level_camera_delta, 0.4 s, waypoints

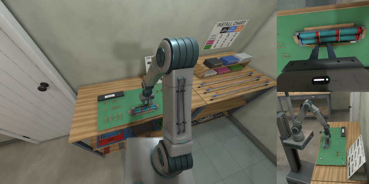R 64 656 448, 0 100 0, -96 0 -27, 28. Base. Camera 720, 0 75 66, 100 0 0

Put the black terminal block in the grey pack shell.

R500510500500500500473 B500500500
